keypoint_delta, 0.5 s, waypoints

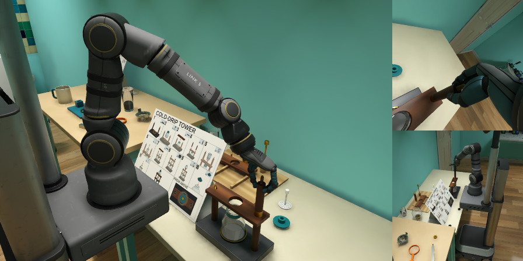R 162 450 591, -1 100 1, 87 1 -49, 14, tips 13 27 104, 17 55 105, 3 52 104. Base. Camera 708, -1 44 90, 100 1 0

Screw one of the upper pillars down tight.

R500499501534500501471500495t502513496i500489496m500495498 B500500500
